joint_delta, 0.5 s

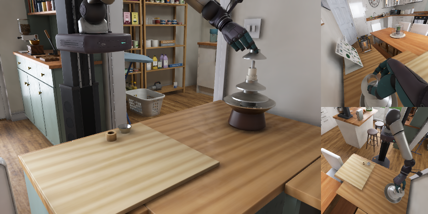R joints 3 57 39 80 71 -48 -17, 753 178 300, 57 38 -73, 55 -83 -1, 18, tips 15 24 124, 16 69 125, 6 45 63, -10 43 56, -22 42 51. Torso joints 863. Camera 1086 -808 393, -59 75 -31, 79 62 0

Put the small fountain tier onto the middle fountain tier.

R499507495502487503514485t503521494i502480494m500500500r500499500l501500500
